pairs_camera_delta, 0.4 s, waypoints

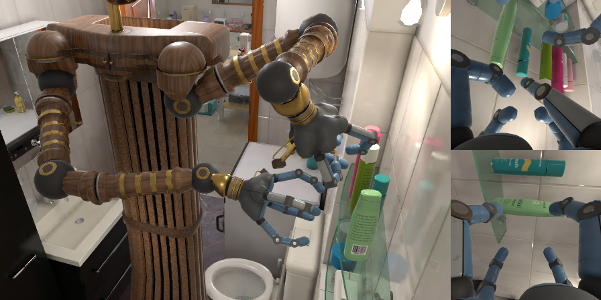R 209 157 896, 93 29 -22, -14 -27 -95, 112, tips 0 -66 179, 66 0 179, 0 66 179, -66 0 179. L 275 30 847, 62 56 55, -76 25 60, 14, tips 0 0 179, 34 0 132, 0 -34 132, -34 0 132. Camera 713, 0 -86 -52

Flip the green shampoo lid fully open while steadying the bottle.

R: position x=+33 y=+10 z=-4 rotation rx=+0.4 ry=-1.1 rz=-6.7 grip=-1 thumb thumb_x=+0 thumb_y=+0 thumb_z=+0 index index_x=+1 index_y=+0 index_z=+0 middle middle_x=+0 middle_y=+0 middle_z=+0 ring ring_x=+0 ring_y=+0 ring_z=+0 | L: position x=+11 y=+7 z=+3 rotation rx=-1.4 ry=+2.9 rz=-4.6 grip=-1 index index_x=+0 index_y=+0 index_z=+0 middle middle_x=+0 middle_y=+0 middle_z=+0 ring ring_x=+0 ring_y=+0 ring_z=+0
